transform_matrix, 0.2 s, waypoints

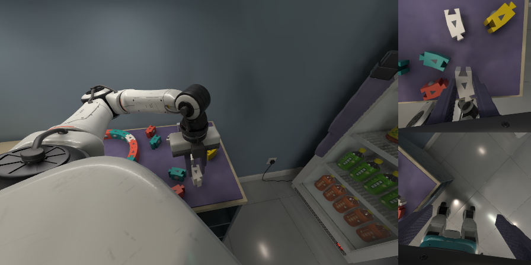R 371 -42 336, 0 0 -100, 0 -100 0, 128. L 304 256 96, 1 0 -100, 87 -49 1, 32. Base. Head 46 40. Camera 129 61 488, 53 55 -64, 72 -70 0
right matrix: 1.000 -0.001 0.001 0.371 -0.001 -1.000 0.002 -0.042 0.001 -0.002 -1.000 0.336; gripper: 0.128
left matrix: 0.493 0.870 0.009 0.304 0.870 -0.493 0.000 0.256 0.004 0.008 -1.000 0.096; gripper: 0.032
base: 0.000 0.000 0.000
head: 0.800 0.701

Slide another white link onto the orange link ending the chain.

right matrix: 1.000 -0.001 0.001 0.371 -0.001 -1.000 0.003 -0.042 0.001 -0.003 -1.000 0.336
left matrix: 0.605 0.796 0.001 0.310 0.796 -0.605 0.000 0.277 0.000 0.001 -1.000 0.116; gripper: 0.021
